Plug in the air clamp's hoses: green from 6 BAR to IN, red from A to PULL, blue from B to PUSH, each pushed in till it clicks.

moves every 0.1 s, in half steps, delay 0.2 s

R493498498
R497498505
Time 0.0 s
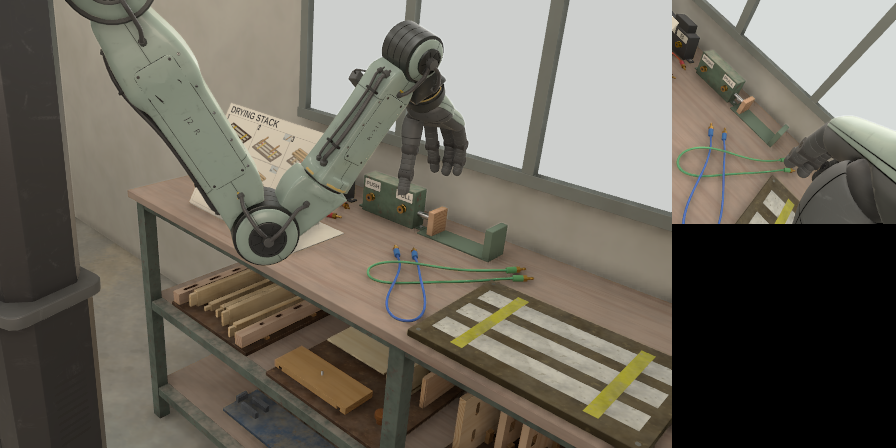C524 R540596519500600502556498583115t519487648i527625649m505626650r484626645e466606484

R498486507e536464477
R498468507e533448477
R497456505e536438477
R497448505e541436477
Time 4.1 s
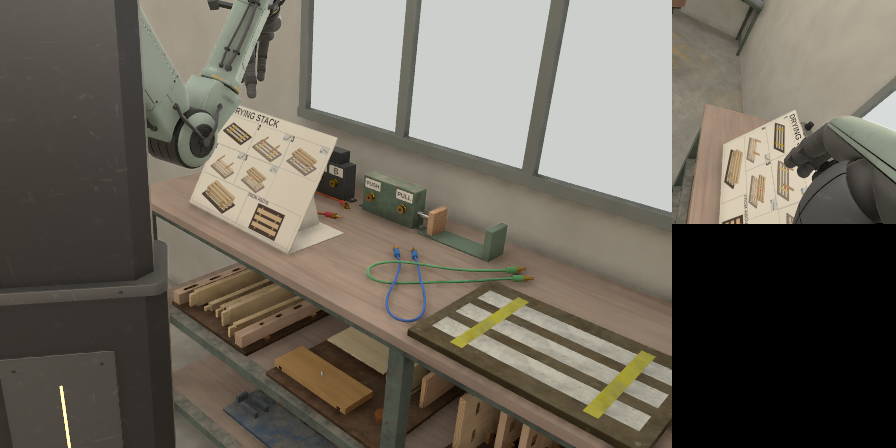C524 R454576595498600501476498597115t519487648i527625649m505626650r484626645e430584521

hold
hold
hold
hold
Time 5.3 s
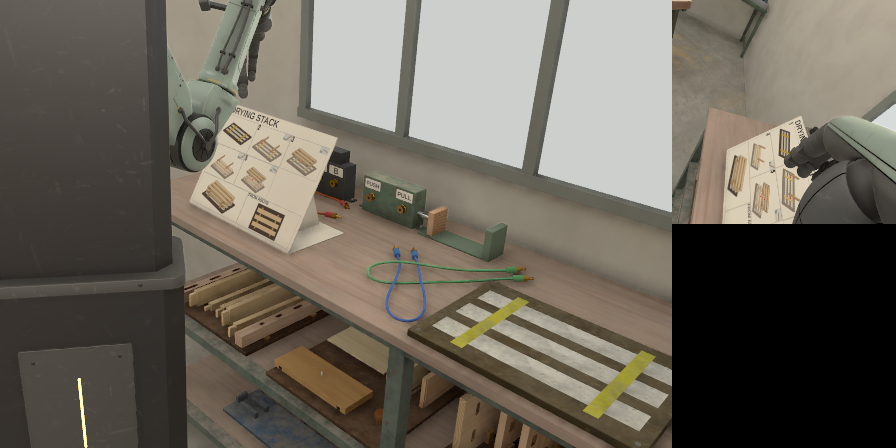C524 R449576597499600502475498597115t519487648i527625649m505626650r484626645e426585519

B536500501
R493512521498500500500 B544500501
B550500501
B555500501
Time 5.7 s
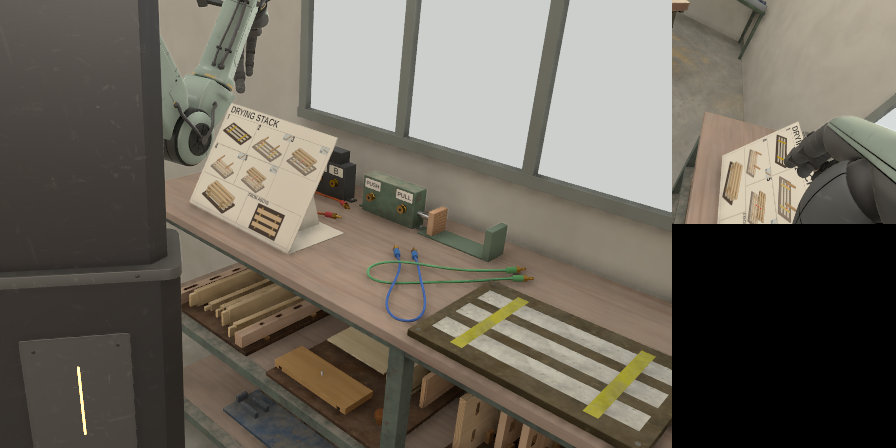C524 R446575607499600502475497597115t519487648i527625649m505626650r484626645e423585535

B557500501
B556500501
B553500501
B548500500
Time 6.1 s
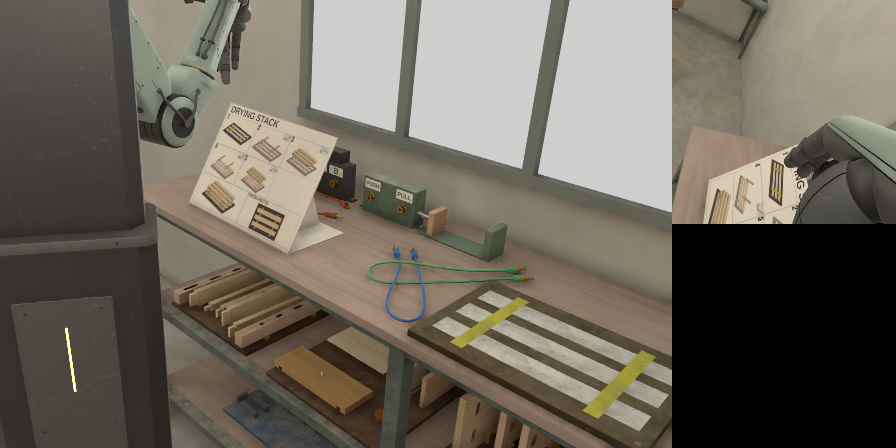C524 R435575630500600501475499597115t519487648i527625649m505626650r484626645e420584553

B542500500
B534500501
B523500501
B512500501
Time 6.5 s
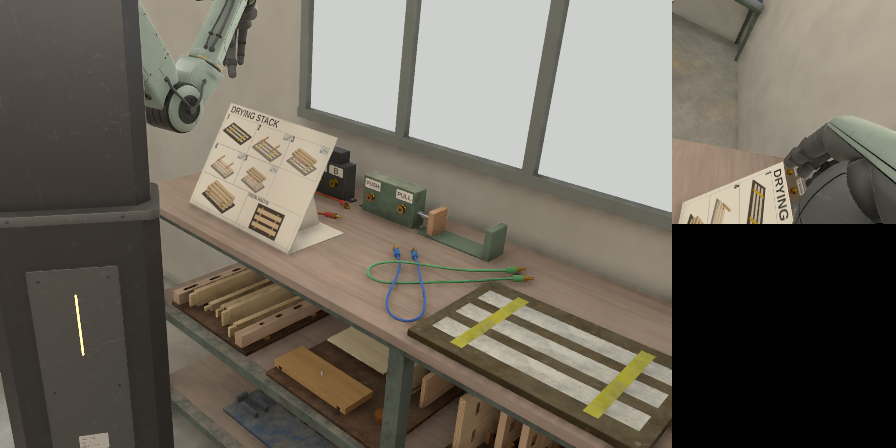C524 R435577655498600501475499597115t519487648i527625649m505626650r484626645e415584578

hold
hold
hold
hold
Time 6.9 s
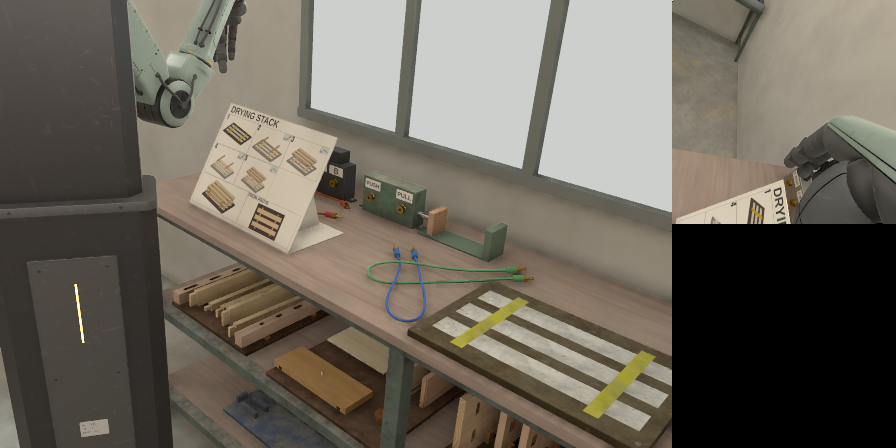C524 R430576657499600502474498597115t519487648i527625649m505626650r484626645e414584581

hold
hold
hold
hold
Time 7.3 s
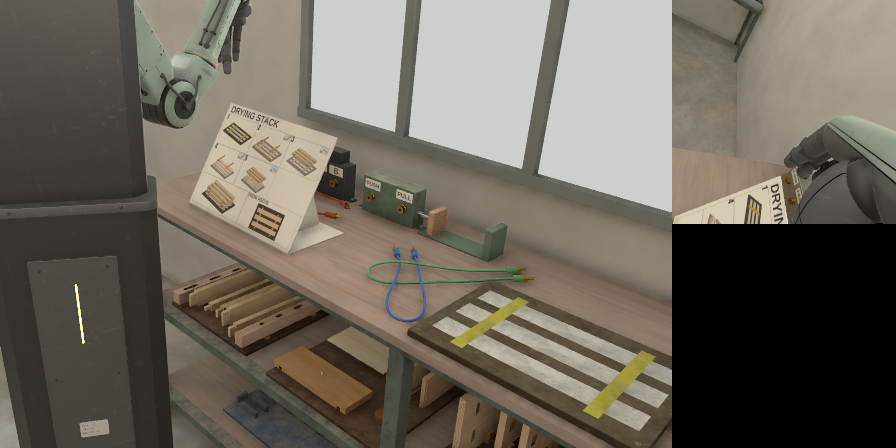C524 R432576657499600501475498597115t519487648i527625649m505626650r484626645e414584581

hold
hold
B500500499
B501500494
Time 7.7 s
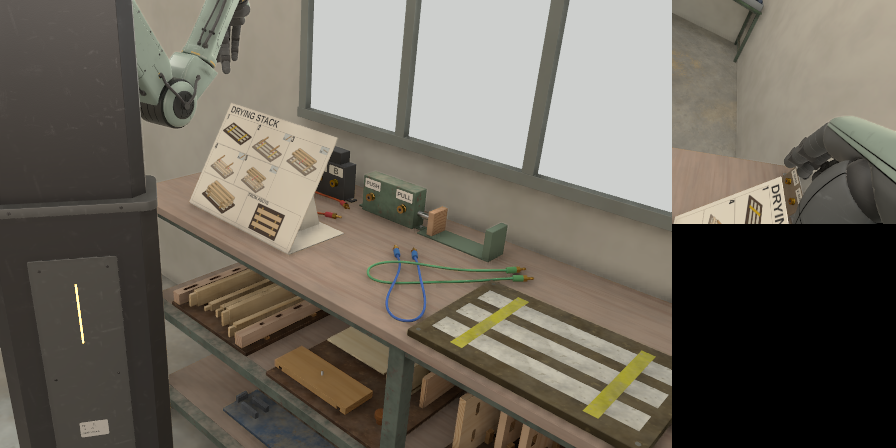C524 R432576657499600502475498597115t519487648i527625649m505626650r484626645e414584581

B502500487
B503500480
B504500473
R502500500 B505500467
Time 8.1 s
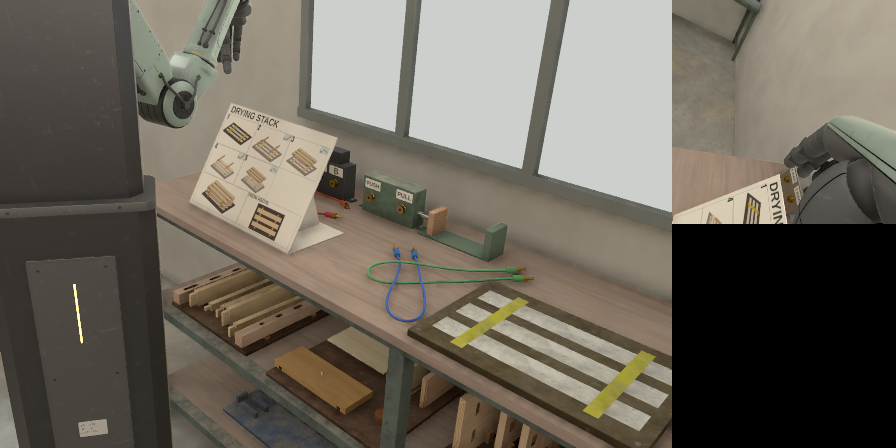C524 R435576657499600502477498597115t519487648i527625649m505626650r484626645e416584580

B506500462
B506500457
B506500452
B507500447
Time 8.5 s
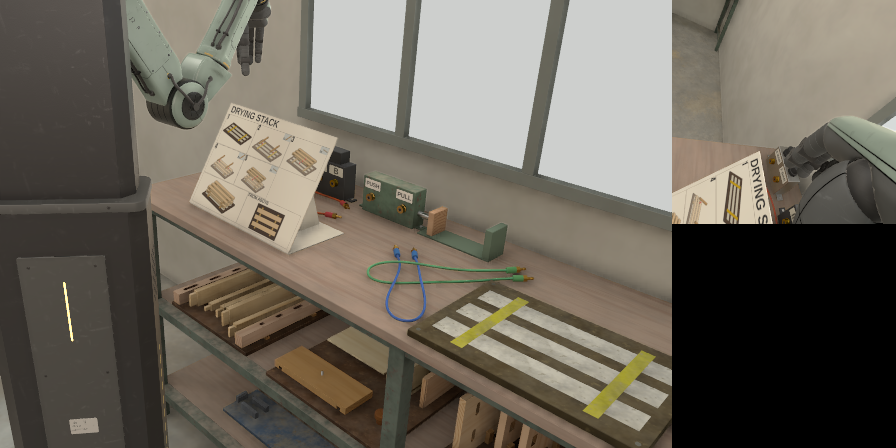C524 R450576653499600502488498599115t519487648i527625649m505626650r484626645e423584580

B508501440
R487494471 B509501436
B510500435
B510500434
